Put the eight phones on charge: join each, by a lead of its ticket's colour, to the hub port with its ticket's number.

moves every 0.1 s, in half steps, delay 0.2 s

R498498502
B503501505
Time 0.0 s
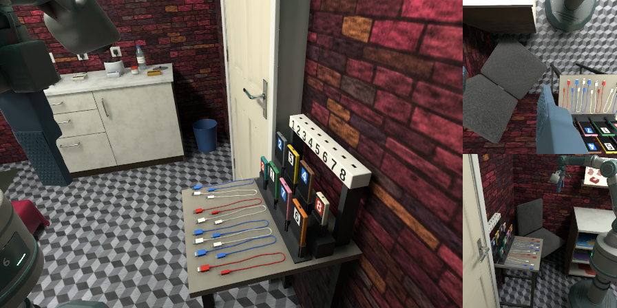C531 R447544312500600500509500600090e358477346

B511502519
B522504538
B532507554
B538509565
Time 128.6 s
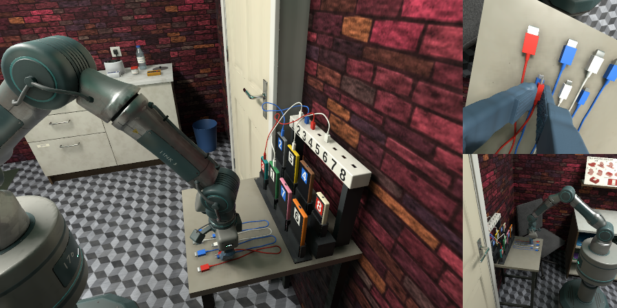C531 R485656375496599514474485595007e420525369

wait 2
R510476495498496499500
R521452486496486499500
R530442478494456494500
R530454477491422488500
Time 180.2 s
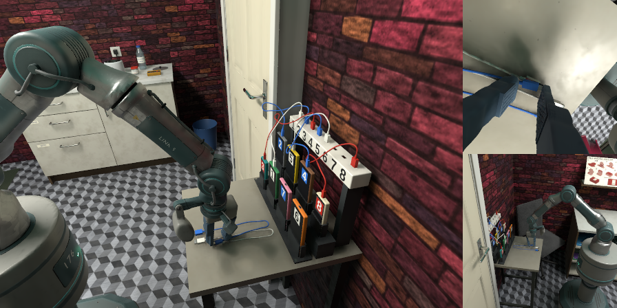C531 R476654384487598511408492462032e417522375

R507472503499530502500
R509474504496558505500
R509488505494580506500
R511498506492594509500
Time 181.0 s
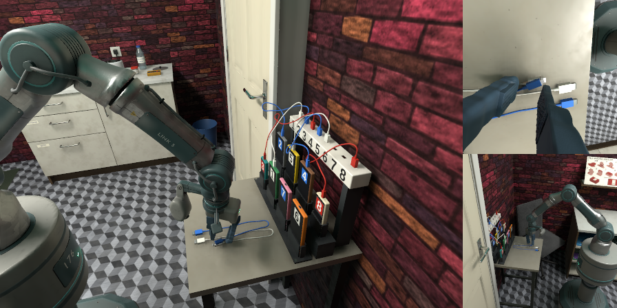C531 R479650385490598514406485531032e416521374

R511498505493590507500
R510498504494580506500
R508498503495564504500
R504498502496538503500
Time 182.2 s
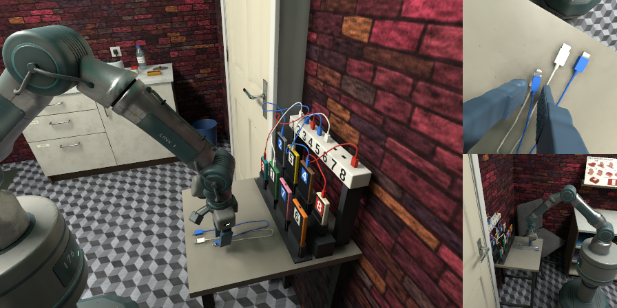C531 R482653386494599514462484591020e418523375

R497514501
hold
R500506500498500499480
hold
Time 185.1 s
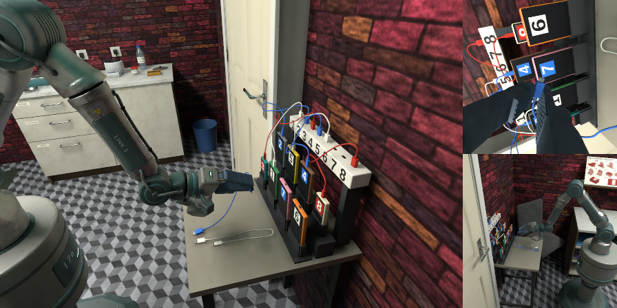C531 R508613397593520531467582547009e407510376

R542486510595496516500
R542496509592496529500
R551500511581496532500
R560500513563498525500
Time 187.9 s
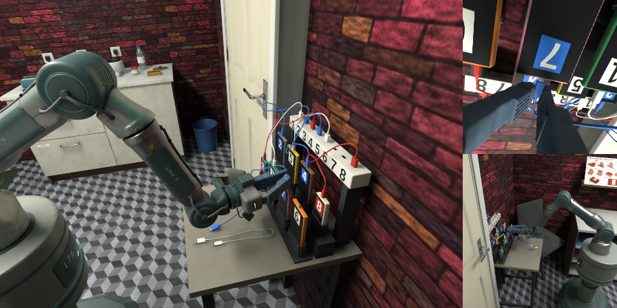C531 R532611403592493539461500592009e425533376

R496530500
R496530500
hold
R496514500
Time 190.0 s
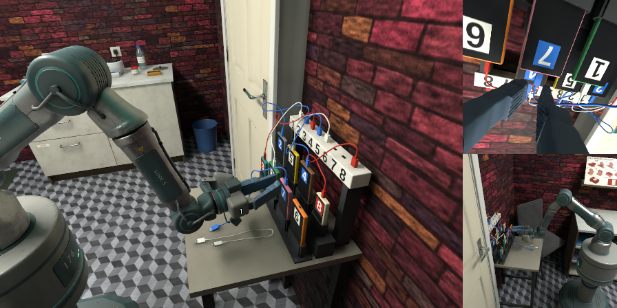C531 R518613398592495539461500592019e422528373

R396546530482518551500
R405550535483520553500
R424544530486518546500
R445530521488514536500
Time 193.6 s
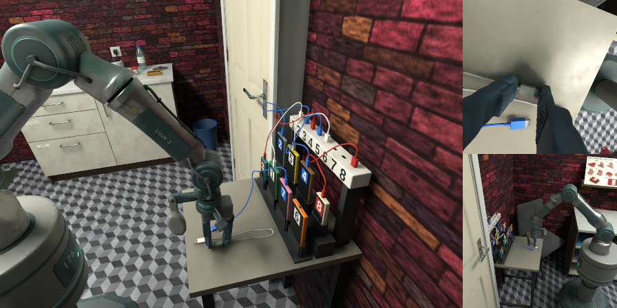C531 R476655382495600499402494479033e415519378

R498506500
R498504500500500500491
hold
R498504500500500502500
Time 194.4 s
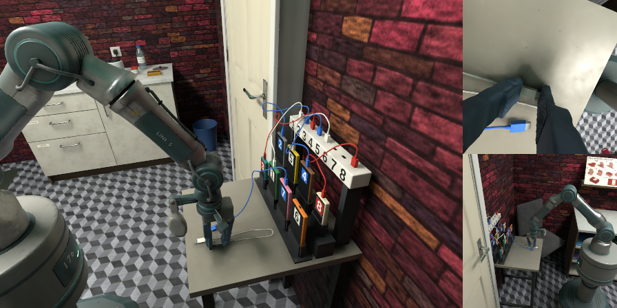C531 R476656382495600499402495479026e416520378

R494480507500510500500
R494462517500522500500
R493462545500530500500
R489482571500534500500
R488498583500534502500
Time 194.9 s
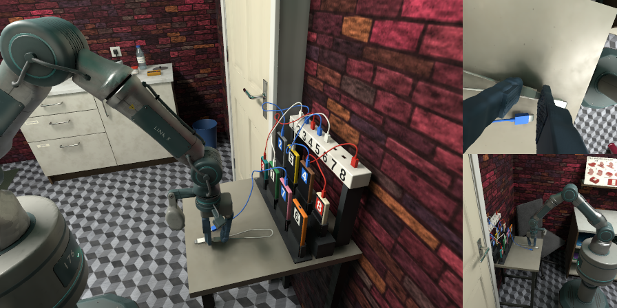C531 R475652384495600499401495488026e414518379

R489502574500530500500
R495508540500520500500
R497516508
R499514492
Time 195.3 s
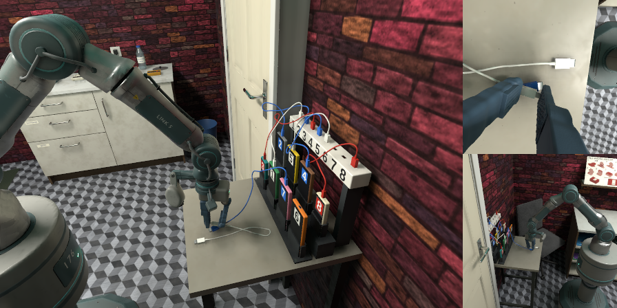C531 R473652399495600500401495510026e412517386

R499504494502498500506
hold
hold
R498498500
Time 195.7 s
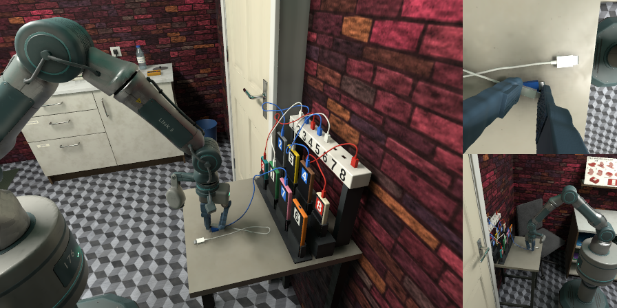C531 R474654398495600501401495511032e414519387

R500496500500504500500
R504484502500520500500
R509472505500542500500
R513474506498574498500
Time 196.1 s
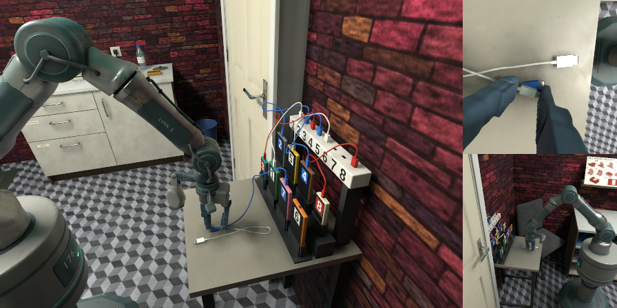C531 R474654399494600501401494513033e414519387

R516488506498598499500
R517498506499610498500
R516500506499610498500
R514498506499598499500
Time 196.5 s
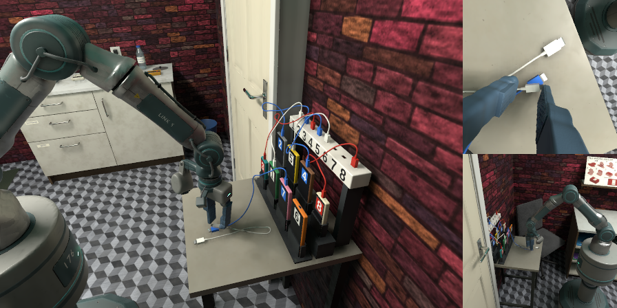C531 R477650400496600502422495562033e413518386

R511498505498580499500
R507498503499548497500
hold
hold
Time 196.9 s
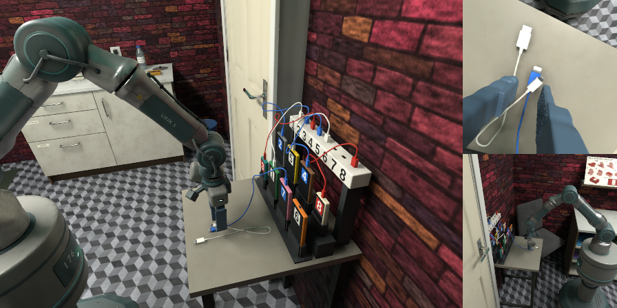C531 R480650401499600503474497597033e413519387

R498496500500500500500
hold
hold
R501502496500512500500
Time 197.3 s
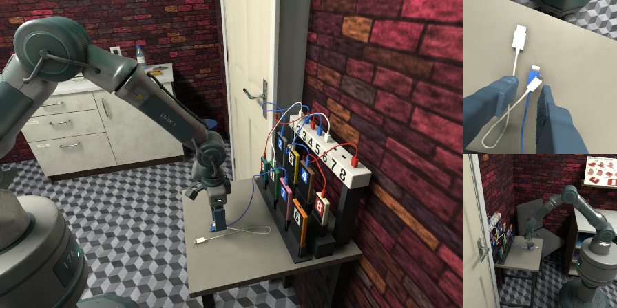C531 R480650401499600503478497597033e413519387

R503508495498526500500
R506510493498532500500
R505510497498528500500
R500514496498516500500
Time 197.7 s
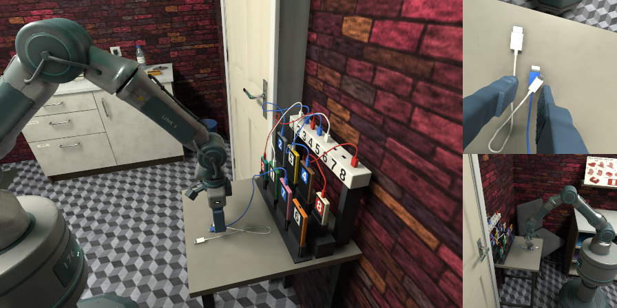C531 R481652400500600502491498600033e414520387

R498520498
R498520500
R500514500
R498506500
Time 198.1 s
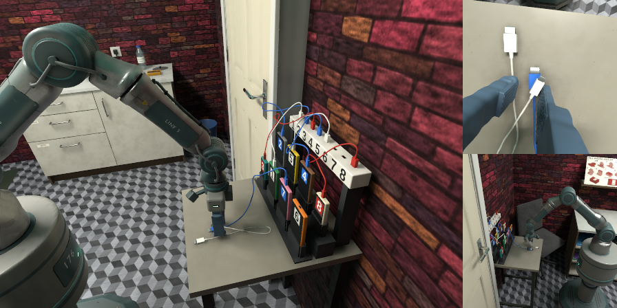C531 R481655400500600501498499600033e416521387

hold
hold
R498502500500500500468
hold
hold
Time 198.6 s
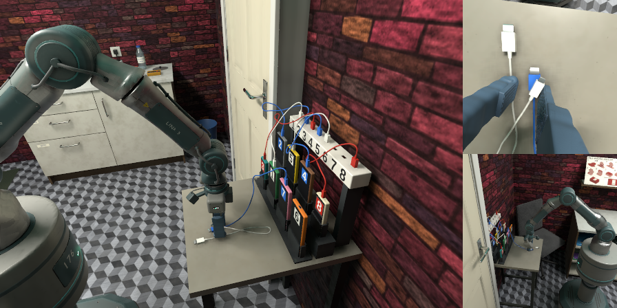C531 R481656400500600501498499600033e416522387

hold
hold
hold
hold
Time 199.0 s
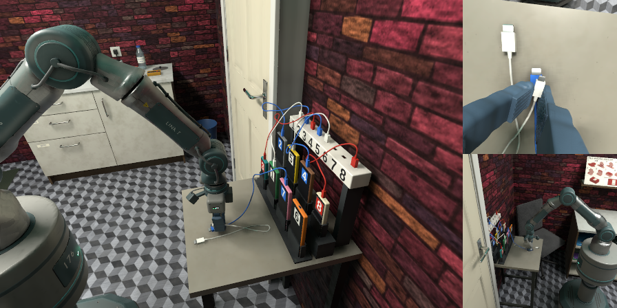C531 R481656400500600501498499600011e416522387

hold
R508478494500496500500
R516454486500486500500
R525446477500456500500
R526458469500424500500
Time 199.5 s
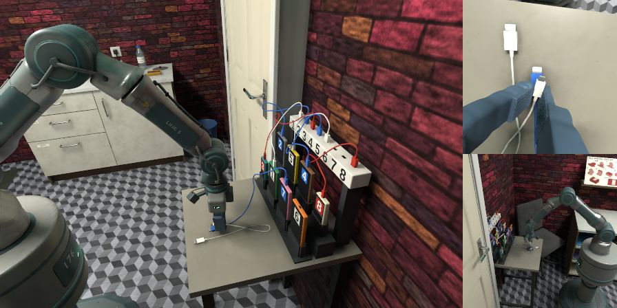C531 R482654399500600501497499600011e416522387

R525470469498404500500
R523474473499400498500
R522474475499398497500
R522472471498402496500
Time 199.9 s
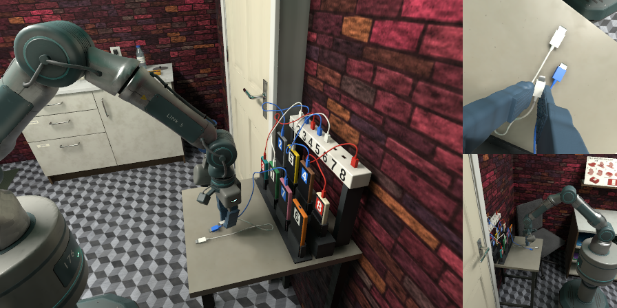C531 R487646394500600501447499585011e415520384

R529460464492420480500
R539450457488444457500
R544442453493468432500
R544440455500486415500
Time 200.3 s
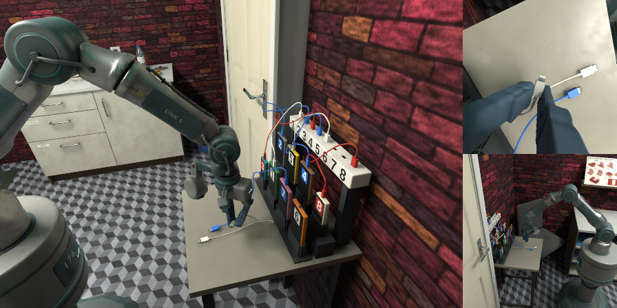C531 R493640387508600499408508539011e414518381

R540436457507496408500
R538434462511498410500
R539432464516496411500
R541430470525494411500
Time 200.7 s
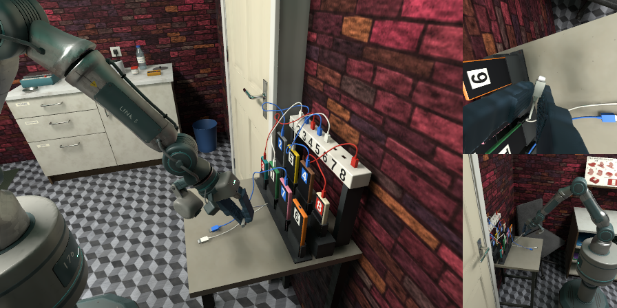C531 R503627377566575503428562530011e400504374

R542430481538492414500
R546434496555490420500
R550442507571488434500
R551458513583490458500
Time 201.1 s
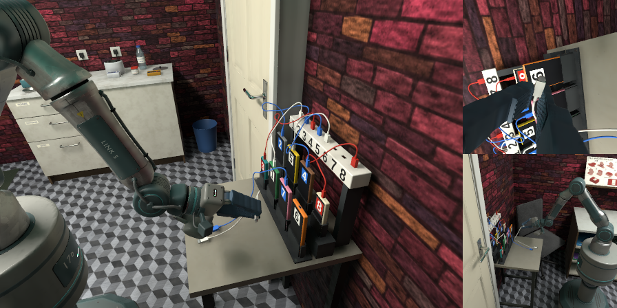C531 R511615373593532516464584542011e405509368

R549472514591492485500
R543484515596494508500
R540492513596494519500
R549498513586496523500
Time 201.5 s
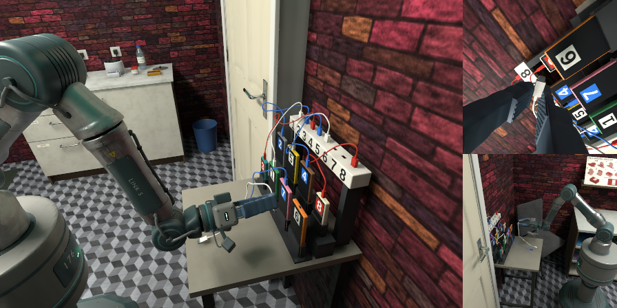C531 R522608375596495528477546586011e419525362

R558502513567496519500
R560502514536498511500
R549504513
R527500509
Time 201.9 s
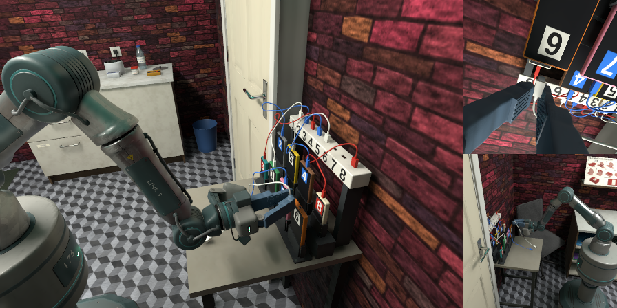C531 R532608378596494529471501596011e422529364

hold
hold
hold
R500498500500500500500
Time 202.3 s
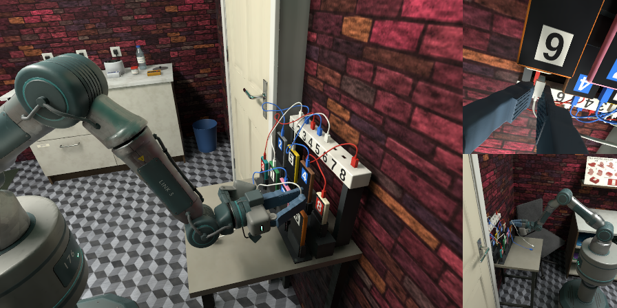C531 R537609379596494529471499596011e424532365

hold
R498496501
hold
hold
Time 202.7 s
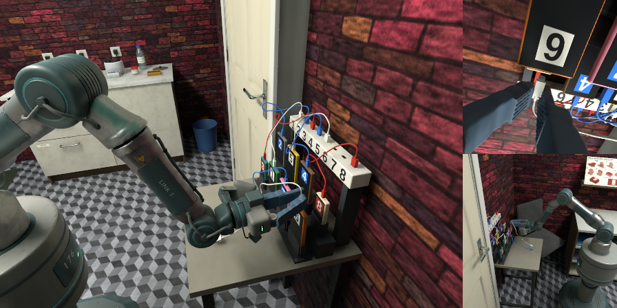C531 R537609379596494529471499596011e424532365

R498498501
hold
hold
R500498502503502497500
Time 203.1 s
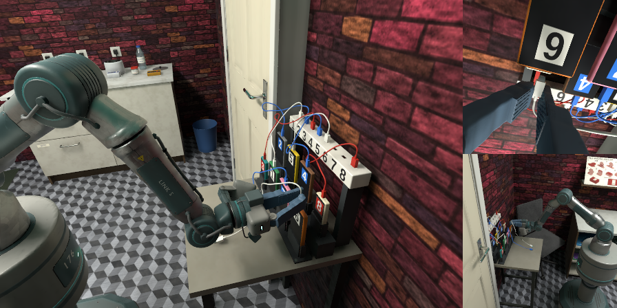C531 R537609379596495529471499596011e424532365

R501500502503502495500
R501502504
hold
R496502501
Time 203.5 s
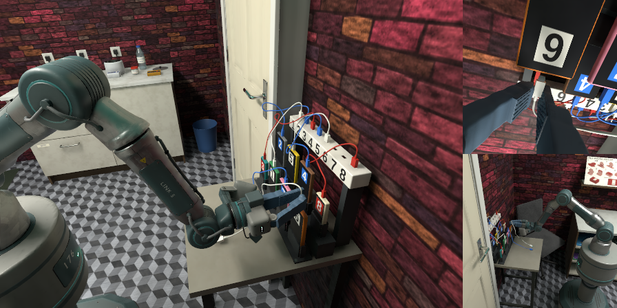C531 R538609379596492528472498596011e425534365

R496506501
R498508502
R498510502
R498514502
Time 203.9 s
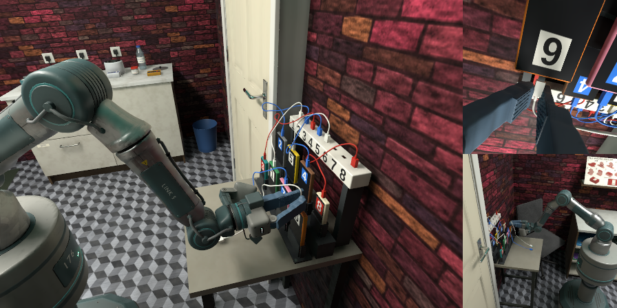C531 R537610379596492528472498596011e425535365

R498520502
R498524502
R498526500
hold
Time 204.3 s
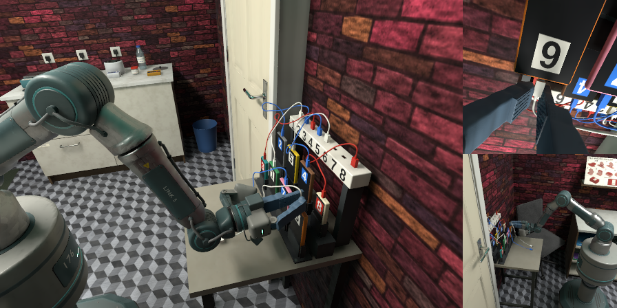C531 R537611379596490528472499596011e426536365

R496518499
R496512499
R496506499
R496504499
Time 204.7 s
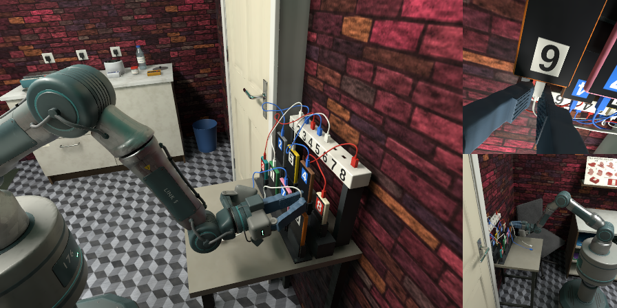C531 R538612379596490528472499596011e427537365

R496502499
hold
hold
R498500500
R498498500500502500510
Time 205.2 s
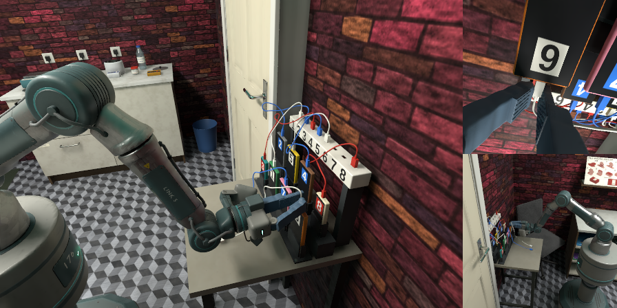C531 R538612379596491528472498596010e426536365

hold
R498498502500500500500
hold
R494496499
R469494494
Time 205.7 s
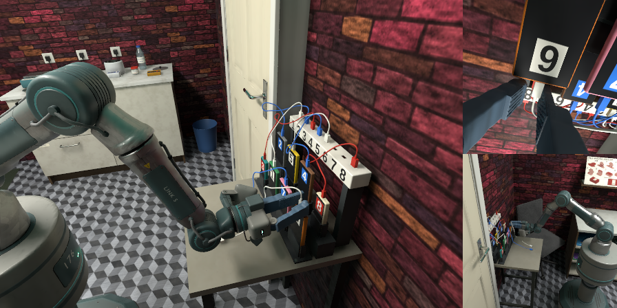C531 R538612379596492527472498596021e426536366

R435494487
R398496482500500502500
R376502487499500506503
R367518514493502525500
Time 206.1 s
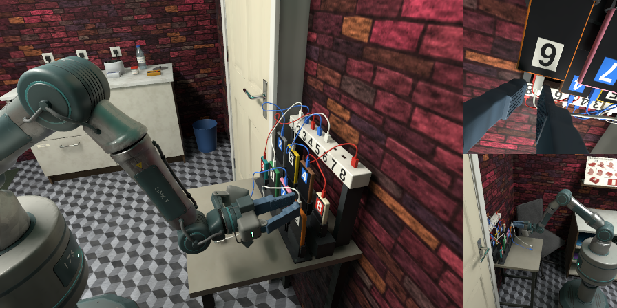C531 R530612377596492527473498596021e424533364

R370538543486506544500
R373548562484506556500
R382550562485506556500
R402540547486504546500
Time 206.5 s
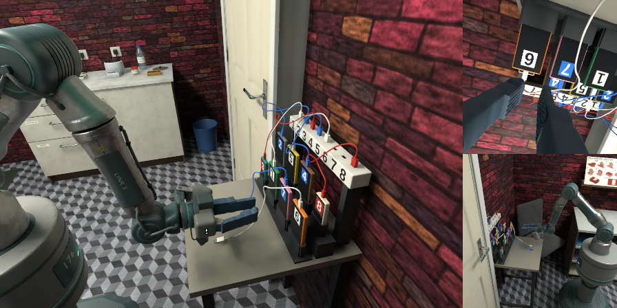C531 R501618383596518524476499597024e412516369

R430530535489502533500
R462518519494500519500
hold
R496498501
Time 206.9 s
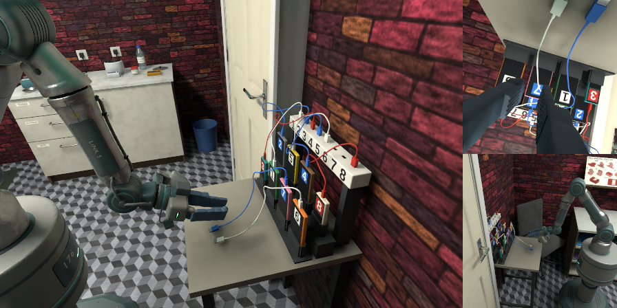C531 R487625389589541519479500598024e404508375

hold
hold
R500510498492504519500
R501524494483508541500
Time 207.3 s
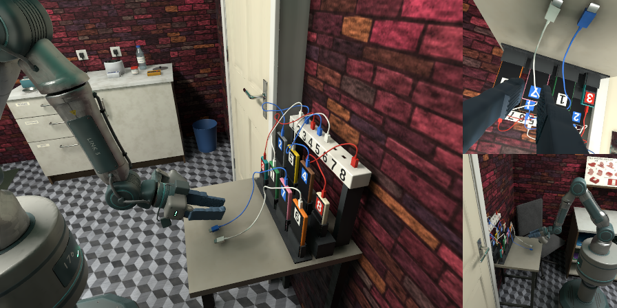C531 R486625390588543519478500598024e402506376

R499534494481510561500
R496540491485510572500
R496540491490512582500
R493540493495512584500
